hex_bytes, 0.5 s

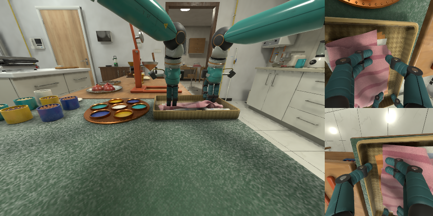R 208 150 493, 1 97 26, 0 26 -97, 28, tips 0 -23 145, 12 22 147, -12 22 147. L 37 150 453, 0 96 26, 0 -26 96, 28, tips 0 23 145, 12 -22 147, -12 -22 146. Base. Head 0 22. Camera 180, 0 38 93, 100 0 0

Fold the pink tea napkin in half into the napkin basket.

7587F5802800800800C408008008008008008008008008008837CA7F1800800800C36800800800800800800800800800800800800800800
